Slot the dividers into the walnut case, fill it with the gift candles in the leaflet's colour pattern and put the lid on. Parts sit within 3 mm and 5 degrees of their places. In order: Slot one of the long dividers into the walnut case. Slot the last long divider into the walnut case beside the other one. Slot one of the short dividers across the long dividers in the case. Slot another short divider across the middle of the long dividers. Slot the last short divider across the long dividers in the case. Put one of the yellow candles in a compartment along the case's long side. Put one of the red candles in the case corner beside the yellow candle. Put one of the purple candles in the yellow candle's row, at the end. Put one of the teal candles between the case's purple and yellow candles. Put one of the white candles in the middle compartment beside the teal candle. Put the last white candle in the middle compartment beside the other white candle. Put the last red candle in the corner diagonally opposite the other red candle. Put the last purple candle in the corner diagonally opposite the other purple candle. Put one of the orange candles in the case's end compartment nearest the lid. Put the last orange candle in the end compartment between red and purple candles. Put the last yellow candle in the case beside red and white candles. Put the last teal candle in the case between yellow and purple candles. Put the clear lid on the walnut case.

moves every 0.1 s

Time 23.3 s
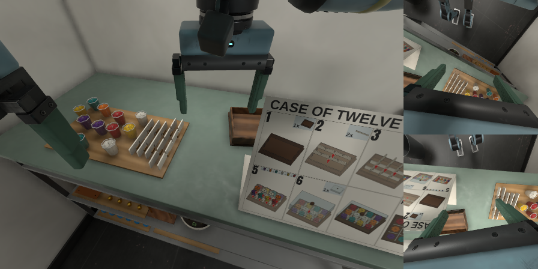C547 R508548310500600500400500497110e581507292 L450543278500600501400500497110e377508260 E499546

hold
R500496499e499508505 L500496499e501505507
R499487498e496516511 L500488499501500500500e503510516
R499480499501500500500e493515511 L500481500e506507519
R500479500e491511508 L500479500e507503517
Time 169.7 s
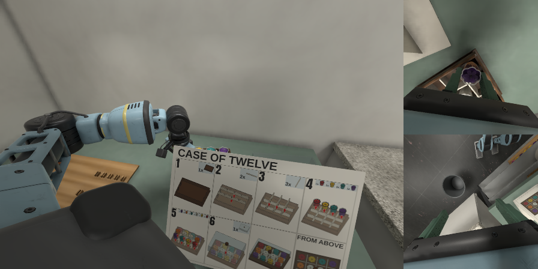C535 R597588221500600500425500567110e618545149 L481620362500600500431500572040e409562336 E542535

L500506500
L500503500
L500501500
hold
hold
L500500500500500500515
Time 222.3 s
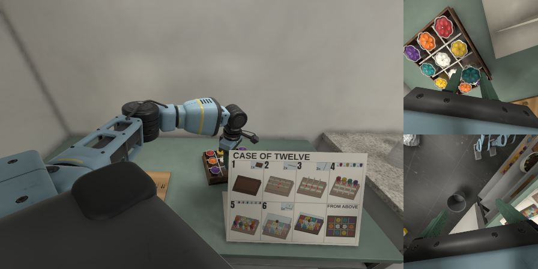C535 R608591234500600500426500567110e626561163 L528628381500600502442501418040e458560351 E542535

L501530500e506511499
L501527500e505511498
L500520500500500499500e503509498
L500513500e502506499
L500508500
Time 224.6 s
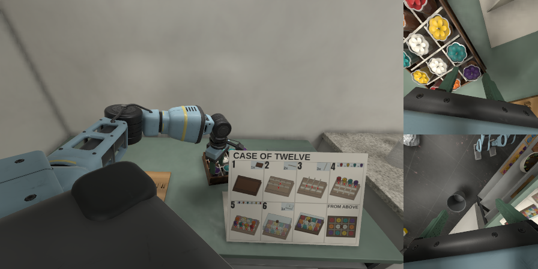C535 R608591233500600500426500567110e626561163 L515636378500600501442501418055e445563351 E542535

L498512499
L500508500
L500505500
hold
hold
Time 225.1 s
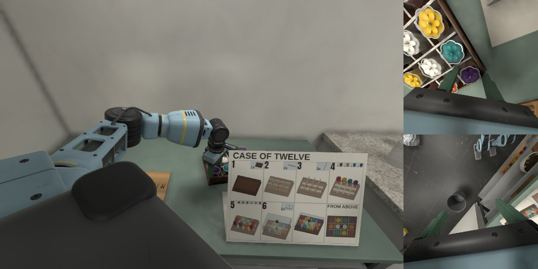C535 R608591233500600500426500567110e626561163 L514640378500600501442501419055e445565350 E542535

hold
hold
L500500501500500500480
hold
L500500500
hold
hold
L500500500500500500492
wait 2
L500499500
L501499501
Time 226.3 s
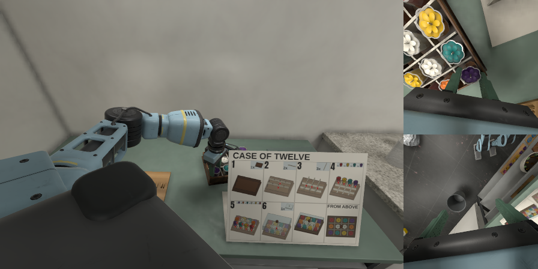C535 R608591233500600500426500567110e626561163 L514640378500600501442500419040e445565350 E542535

L501499502
L501500502
hold
hold
hold
L500500500500500500515
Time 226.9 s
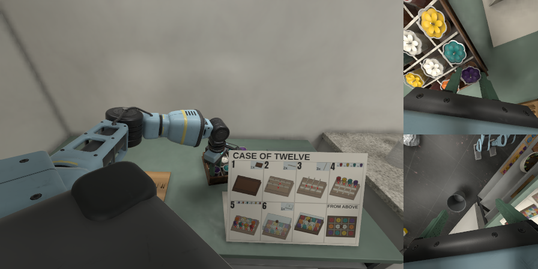C535 R608591233500600500426500567110e626561163 L515640378500600501442501418040e445565350 E542535

hold
hold
hold
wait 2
L500487500e498491501
L499472500e495485502
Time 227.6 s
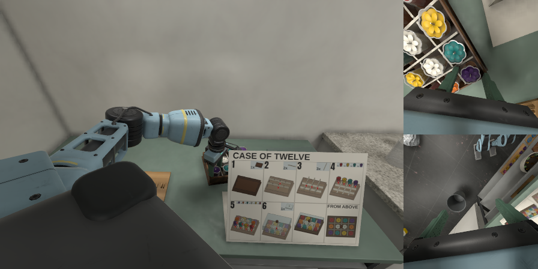C535 R608591233500600500426500567110e626561163 L515640378500600500442500419055e445563351 E542535

L498456503e493481502
L494448507e492479501
L490446516
L487452521
L488465519
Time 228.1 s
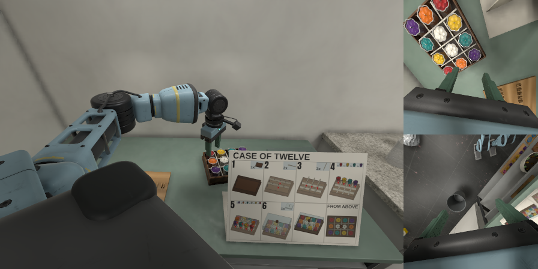C535 R608591233500600500426500567110e626561163 L511612385500600501442501418055e441553351 E542535

L492476514
L496488507
hold
hold
hold
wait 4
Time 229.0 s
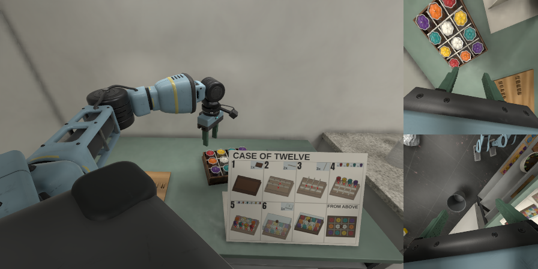C535 R608591233500600500426500567110e626561163 L508606388500600500442500418055e441551351 E542535

B503498497
B512494486
L502501501 B525487471
B537480457
B545474448
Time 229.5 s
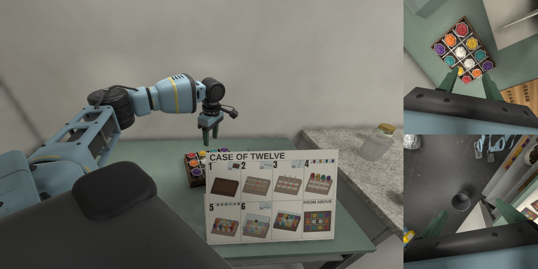C535 R608591233500600500426500567110e627561163 L509606388501600500442501418055e442551351 E542535

B550471442
B551471440
B549472443
B543476450
B534481460
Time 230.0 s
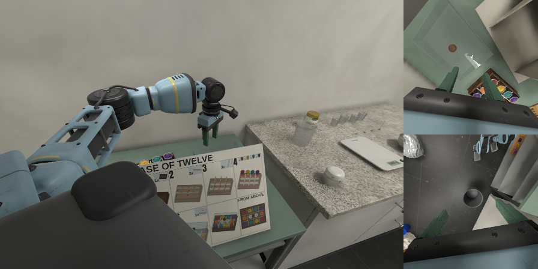C535 R607592233499600500425500567110e623561164 L508606388500600500442500418055e436551349 E542535

B522488473
B509494488
hold
hold
hold
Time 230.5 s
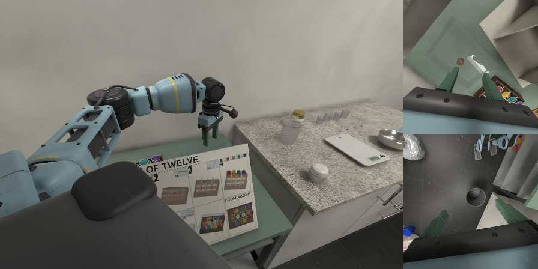C535 R608591233500600500426500567110e626561163 L509606388500600501442501418055e441551351 E542535

hold
hold
hold
hold
hold
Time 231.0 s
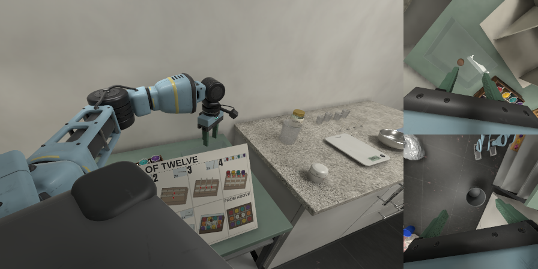C535 R608591233500600500426500567110e626561163 L509606388500600500442500418055e441551351 E542535

hold
L488505496500498500500
L474510492500495500500
L458516487500492500500
L448520483499490500500
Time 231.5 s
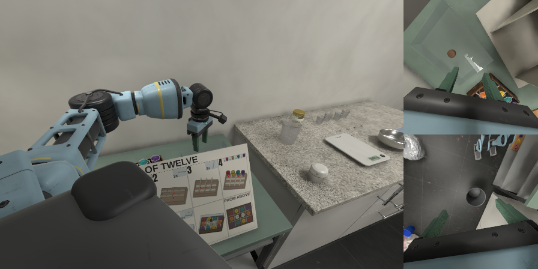C535 R608591233500600500426500567110e626561163 L495611384500600501449501414055e430553349 E542535

L443522482499489500500
L442522481499489500500
L442523481499489500500
L444522482500489500500
L453519485500491500500
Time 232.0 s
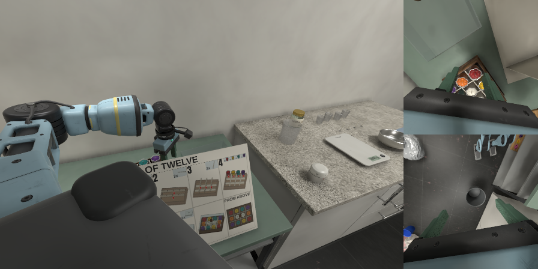C535 R608591233500600500426500567110e626561163 L465623374500600501468501405055e402554335 E542535

L465516489499493500500
L480515494
L492514497
L498513499
L499511500
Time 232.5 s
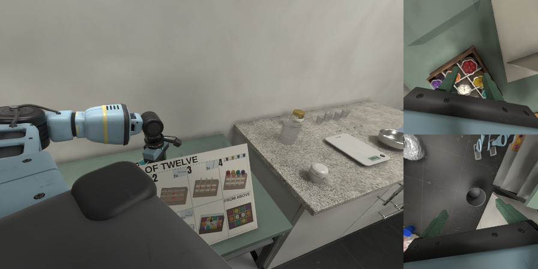C535 R608591233500600500426500567110e626561163 L457630372500600500472500404055e395554330 E542535

L500508500
L501504500
L500502500500499500500
hold
L500500500
hold
L500501501
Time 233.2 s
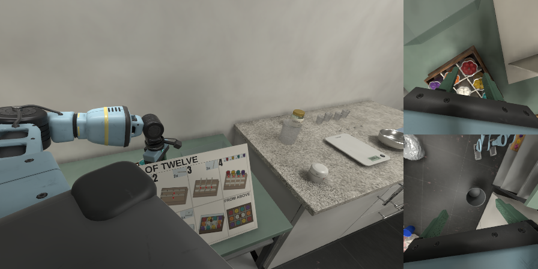C535 R608591233500600500426500567110e626561163 L457632372500600500473500404055e396554330 E542535

L501509502
L502518503
L502518502
L500513501
L500508500
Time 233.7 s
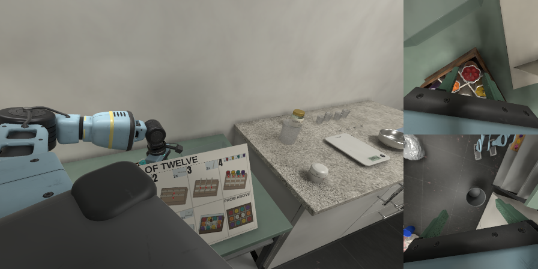C535 R608591233500600500426500567110e626561163 L457639372500600500473500404055e398556332 E542535

L500504500
hold
hold
hold
L500500500
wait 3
L499500500500500500480
hold
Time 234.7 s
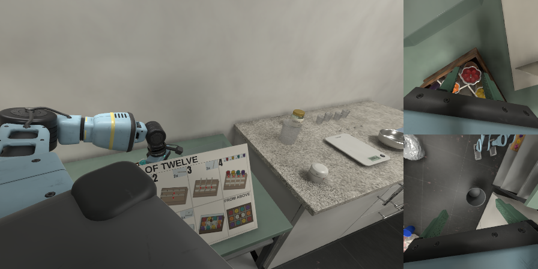C535 R608591233500600500426500567110e626561163 L457640373500600500473500404045e398556332 E542535

L500500500
hold
hold
L500500500500500500492
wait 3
L501499500
hold
L501500500
hold
hold
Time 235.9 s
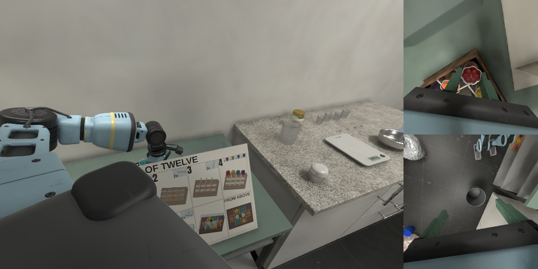C535 R608591233500600500426500567110e626561163 L457640373500600500473500404040e398556333 E542535

hold
L500500500500500500515
hold
hold
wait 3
L500487499500500500490
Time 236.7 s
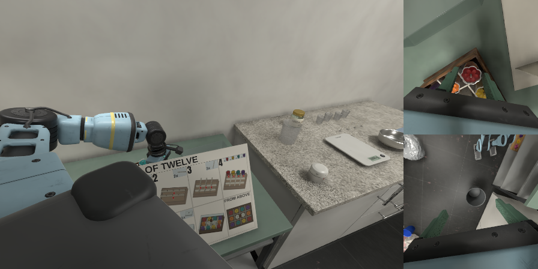C535 R608591233500600500426500567110e626561163 L457640373500600500473500404055e398556333 E542535

L500472499
L499456500
L500446501500501500500
L507443504500504500500
L516449508500508500500
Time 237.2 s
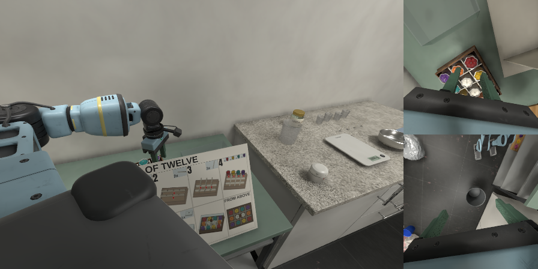C535 R608591233500600500426500567110e626561163 L458620373500600500472500404045e395553330 E542535

L534469517500516500500e528498523
L550489525500525501500e545499533
L559498529500529501500
L560500529500529500500
L559499529501529500500
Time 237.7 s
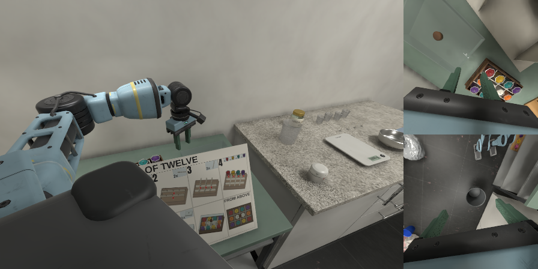C535 R608591233500600500426500567110e625561163 L484608386500600499433500425045e418553345 E542535

L557500528501529500500
L551502524501525499500e557499514
L542503520501520499500
L526504514501513500500
L513507507501507500500
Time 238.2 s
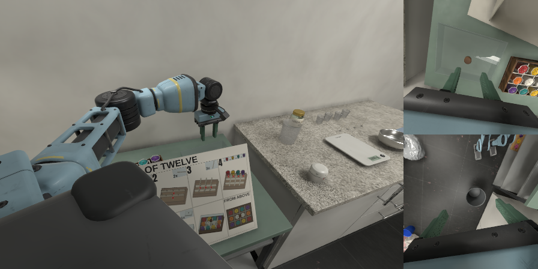C535 R608591233500600500426500567110e625561163 L508609397500600499409500458045e446553351 E542535

L504510503
L501510501
L500507501
L500504500
hold
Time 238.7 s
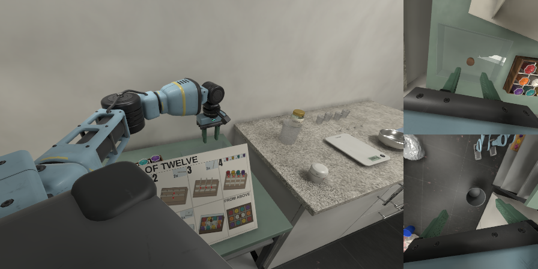C535 R608591233500600500426500567110e625561163 L509613398500600500408500461045e447555351 E542535

hold
hold
L500510500
L501521500
L501528500
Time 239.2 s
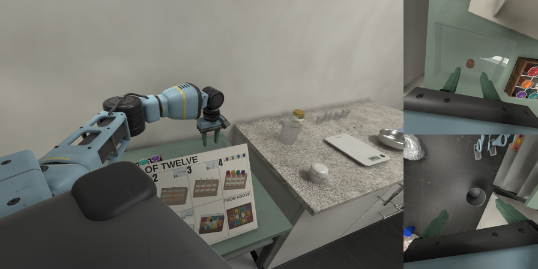C535 R608591233500600500426500567110e626561163 L509619398500600500408500460045e448557351 E542535

L501529501
L501529500
L501527500
L500521500
L500515500
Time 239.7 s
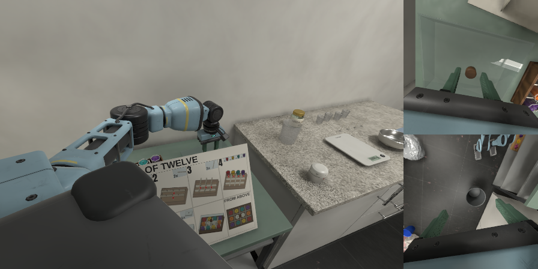C535 R608591233500600500426500567110e626561163 L509632398500600500408500461045e450563351 E542535

L500508500e502500500
L500504500
L500501500
hold
hold
hold
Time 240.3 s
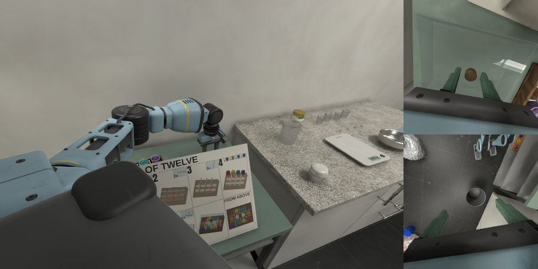C535 R608591233500600500426500567110e626561163 L510634398500600500408500461045e450563351 E542535

L500500500500499500460
L500500500500499500460
L500500500500500500460
hold
hold
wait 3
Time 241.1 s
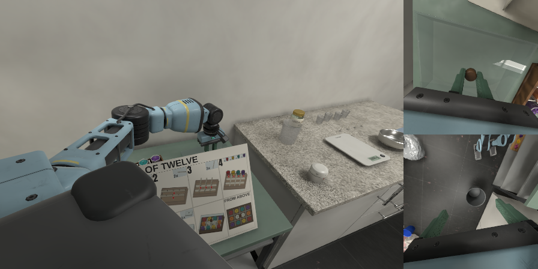C535 R608591233500600500426500567110e626561163 L510634398500600500408500460025e450563351 E542535

L500487500
L500472500
L499454500
L493447498
L475457492500499500500
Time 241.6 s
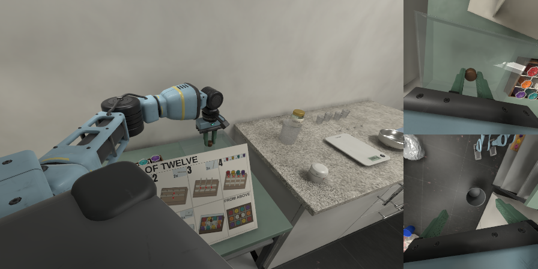C535 R608591233500600500426500567110e625561163 L507615397500600501408500460025e447557351 E542535

L454475486e450487494
L441490482499498501500e440492488
L438496481499497500500e440496483
L438501480e441499478
L439500480500498501500e444498474
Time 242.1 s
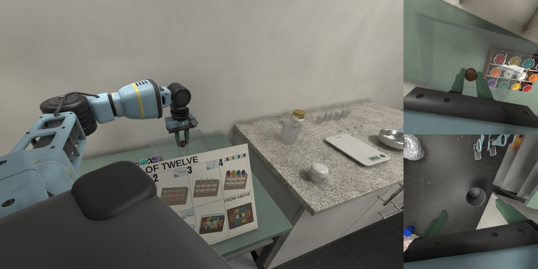C535 R608591233500600500426500567110e626561163 L476611388500600501410500457025e417553344 E542535

L438501480500497501500e447498470
L438500481
L438500481500498500500
L440500481500497501500
L448500483
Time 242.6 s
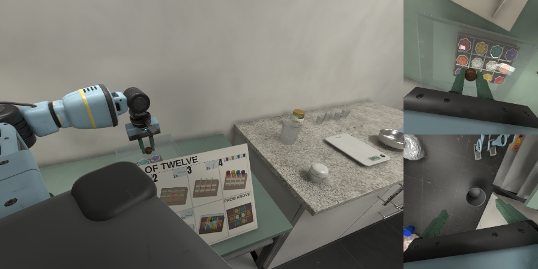C535 R608591233500600500426500567110e626561163 L443611377498600502412499453025e390551325 E542535

L458500487499498501500
L473503492
L486507496
L495509498500500500500
L498507499
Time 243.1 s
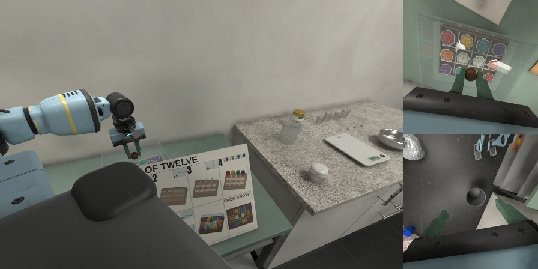C535 R608591233500600500426500567110e625561163 L433614374498600501413499451025e383550316 E542535

L500504500
L500502500
hold
hold
hold
L500508500500500499500
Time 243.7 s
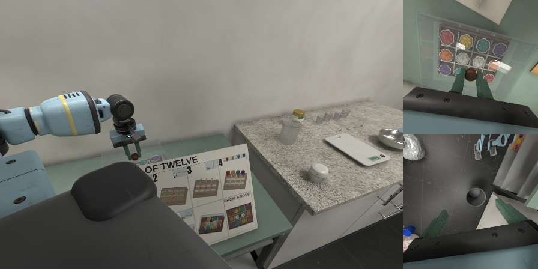C535 R608591233500600500426500567110e626561163 L432615374498600501413499451025e383550316 E542535

L500516500499501498500
L500518499
L500516500
L500513500
L500512499
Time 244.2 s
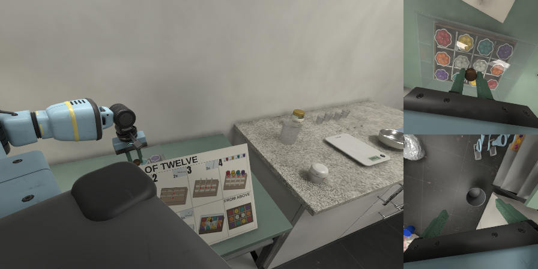C535 R608591233500600500426500567110e626561163 L432624374500600500412500452025e384551317 E542535

L500512499
L500512500
L500511500
L500509500
L500506500
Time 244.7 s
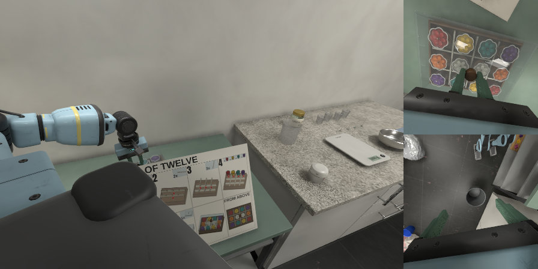C535 R608591233500600500426500567110e626561163 L432631374500600500412500452025e385551319 E542535

L500502500
L500501500
hold
hold
hold
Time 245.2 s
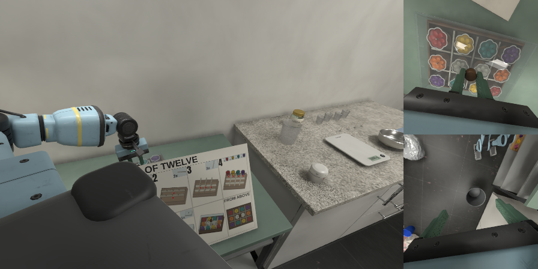C535 R608591233500600500426500567110e625561163 L432632374500600500412500452025e385551319 E542535

L500500501500500500530
hold
hold
hold
hold
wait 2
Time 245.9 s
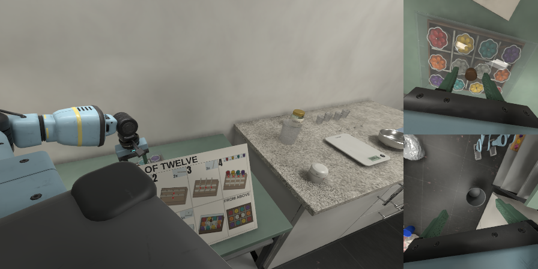C535 R608591233500600500426500567110e625561163 L432632374500600500412500452055e385551319 E542535

L500487500
L503473499e496502495
L512461497
L523455494
L536457490499501500500
